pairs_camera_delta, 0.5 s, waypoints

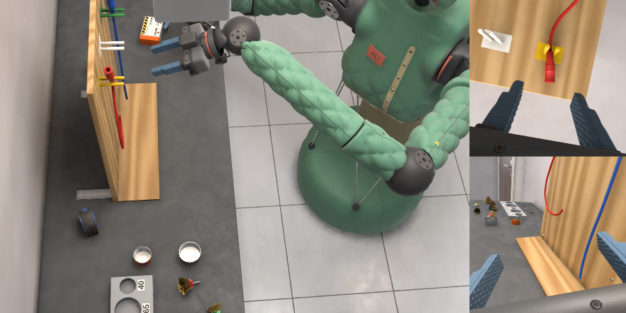R -153 -351 2037, -40 82 -42, -84 -51 -19, 110. L -182 -225 1616, -94 23 24, 8 86 -51, 56. Camera 1807, 4 -51 -86

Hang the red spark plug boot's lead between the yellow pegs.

done
